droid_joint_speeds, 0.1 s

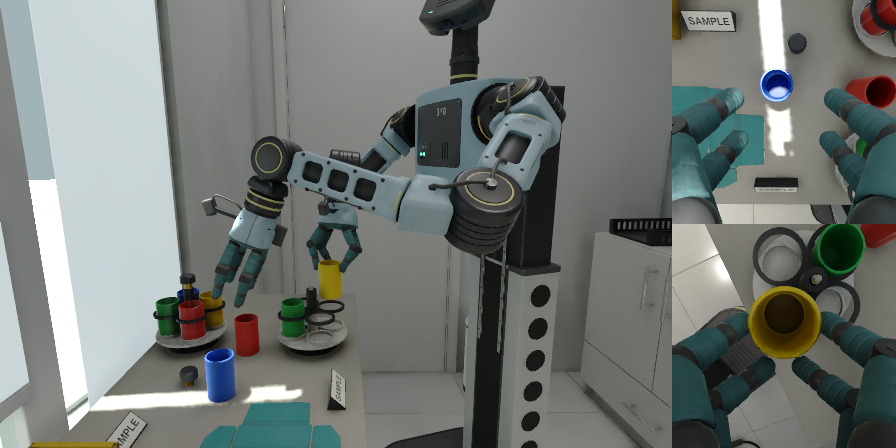R joints 42 16 -65 114 41 -97 116, 381 42 164, 18 22 -96, 78 -63 1, 42, tips 19 -29 131, 19 30 131, -19 14 128, -19 -15 128. L joints 47 35 -43 92 -132 86 -70, 590 198 192, 36 -11 -93, -27 -96 0, 56, tips 19 36 131, 19 -36 131, -19 -37 131, -19 37 131. Torso joints 761. Base. Camera 587 844 411, -25 -95 -19, -97 26 -2

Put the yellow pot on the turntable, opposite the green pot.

[0.00, 0.00, 0.00, 0.00, 0.00, 0.00, 0.00, 0.75, 0.000, 0.000, 0.000, 0.000, 0.000, 0.000, 0.000, 0.000, 0.000, 0.000, 0.000, 0.000, 0.00, 0.00, 0.00, 0.00, 0.00, 0.00, 0.00, 0.50, 0.000, 0.000, 0.000, 0.000, 0.000, 0.000, 0.000, 0.000, 0.000, 0.000, 0.000, 0.000, 0.000, 0.000, 0.000, 0.00]
